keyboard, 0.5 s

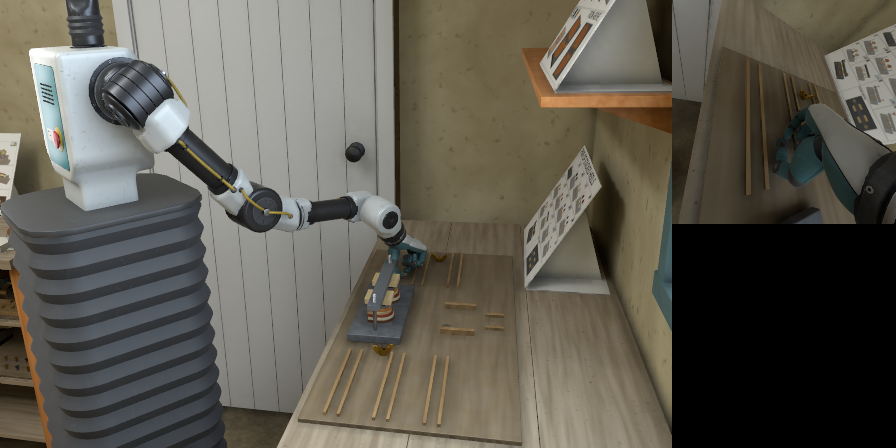R 146 677 1545, 0 100 0, 68 0 73, 7, tips 18 31 107, 18 62 108, 7 45 63, -10 41 56, -22 42 51. Base. Camera 1486, -1 32 95, 100 4 0

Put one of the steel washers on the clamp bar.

> a2 r56 s6 e1 x7 ring 0 2 -1
